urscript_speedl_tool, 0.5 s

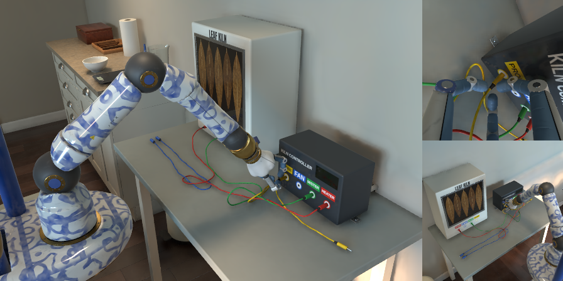R 183 706 1082, 56 78 29, 74 -31 -59, 18, tips 0 -18 132, 14 8 132, -14 8 132. Base. Camera 758, -2 46 89, 100 5 0

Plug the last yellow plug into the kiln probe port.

speedl(in_tool([-0.080, 0.112, -0.121, -0.10, -0.11, 0.17]), a=5)
rq_move(216)
set_thumb([0.000, 0.002, 0.000])
set_index([0.000, 0.000, 0.000])
set_middle([0.000, 0.000, 0.000])
set_base([0.000, 0.000, 0.000])
